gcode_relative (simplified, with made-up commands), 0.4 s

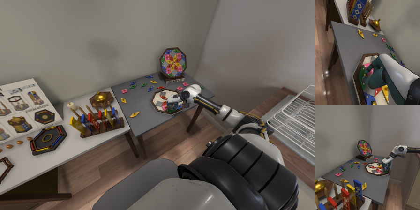R 419 -406 826, 3 2 -100, 78 63 3, 2, tips 15 33 124, 16 56 125, 7 45 63, -10 43 56, -22 42 51. Base. Camera 77 -49 1433, 53 -37 -76, -55 -84 2

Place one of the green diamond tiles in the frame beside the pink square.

G91 G1 X0.2 Y0.3 Z-5.6 A0.0 B0.0 C0.0 S0.0
